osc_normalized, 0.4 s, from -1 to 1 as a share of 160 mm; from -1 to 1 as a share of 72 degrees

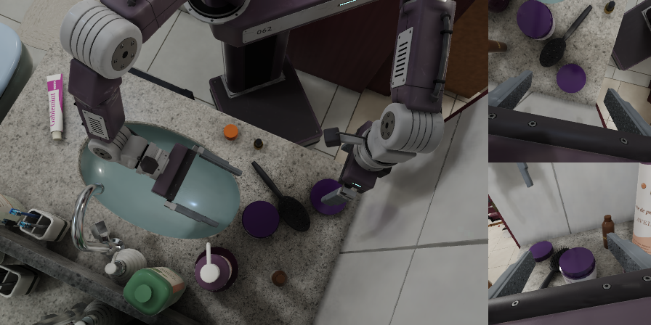R 455 -322 171, 67 68 -31, 71 -71 -1, 110. L 503 -90 235, -2 -14 -99, -71 70 -8, 110. Camera 594 -332 1005, -23 9 -97, 35 94 0

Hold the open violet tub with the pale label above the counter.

[0.060, 0.060, -0.049, 0.000, 0.000, 0.000, -1.00, 0.121, 0.099, -0.326, 0.093, -0.013, 0.055, -1.00]
